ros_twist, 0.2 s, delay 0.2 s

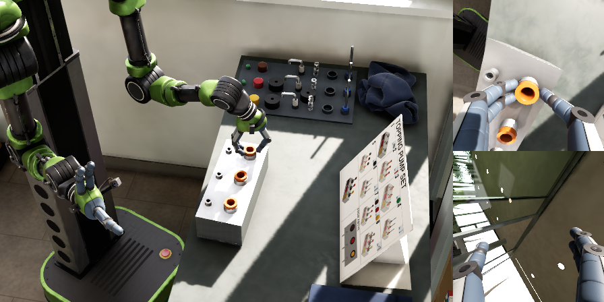R 491 -375 508, 68 -24 69, -65 24 72, 126, tips 0 -75 146, 12 74 147, -12 74 147. L 482 234 129, -1 -1 -100, 82 57 -2, 33, tips 0 25 145, 12 -25 147, -12 -26 146. Base. Camera 1223 -959 1551, -40 58 -71, 84 55 -3

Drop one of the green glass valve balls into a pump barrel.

right_twist: {linear: {x: 0.000, y: 0.000, z: 0.000}, angular: {x: 0.00, y: 0.00, z: 0.00}}
right_gripper: {position: 0.126}
right_thumb: {thumb_x: 0.000, thumb_y: 0.000, thumb_z: 0.000}
right_index: {index_x: 0.000, index_y: 0.000, index_z: 0.000}
right_middle: {middle_x: 0.000, middle_y: 0.000, middle_z: 0.000}
left_twist: {linear: {x: -0.133, y: 0.166, z: 0.016}, angular: {x: 0.02, y: -0.04, z: 0.61}}
left_gripper: {position: 0.046}
left_thumb: {thumb_x: 0.000, thumb_y: 0.000, thumb_z: 0.000}
left_index: {index_x: 0.000, index_y: 0.000, index_z: 0.000}
left_middle: {middle_x: 0.000, middle_y: 0.000, middle_z: 0.000}
cmd_vel: {linear: {x: 0.000, y: 0.000}, angular: {z: 0.00}}
